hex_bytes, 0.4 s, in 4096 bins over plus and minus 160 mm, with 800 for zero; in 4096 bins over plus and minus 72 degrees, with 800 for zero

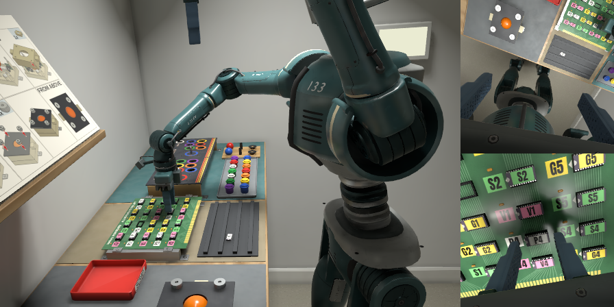R -227 561 1119, -1 100 -1, 7 1 100, 43. L -74 44 827, 0 100 0, -7 0 100, 110. Base. Camera 1482, -2 34 94, 100 7 0

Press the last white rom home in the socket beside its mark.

4D76067B48008008009CF800800800800800800000800800800
